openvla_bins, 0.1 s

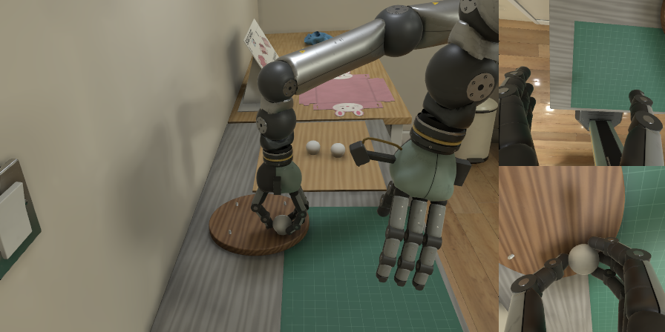R 68 119 1005, 7 89 45, 99 -1 -13, 35, tips 0 -25 145, 23 17 145, 0 28 147, -23 18 145. L 197 98 643, -18 86 48, 10 -47 88, 126, tips 0 76 145, 23 -74 147, 0 -74 147, -23 -74 147. Base. Camera 617, -7 -89 -45

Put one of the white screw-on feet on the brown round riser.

128 128 128 132 168 149 40 128 127 128 128 128 128 128 129 128 128 128 128 128 128 128 128 128 128 255 128 128 128 128 128 128 128 128 128 128 128 128 128 128 128
